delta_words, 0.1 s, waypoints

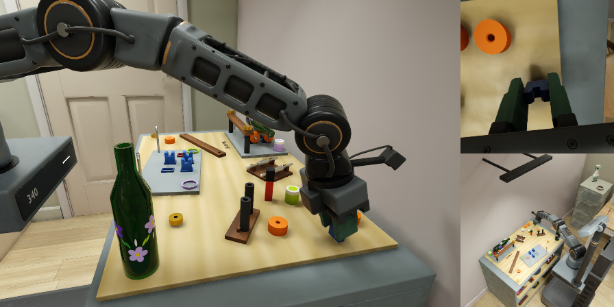R 189 269 358, 33 94 10, 29 0 -96, 26. Base. Camera 317, 0 37 93, 100 -1 0

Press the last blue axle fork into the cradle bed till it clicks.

R left 5 up 15 away 4 ccw 1 close 10 B499500500
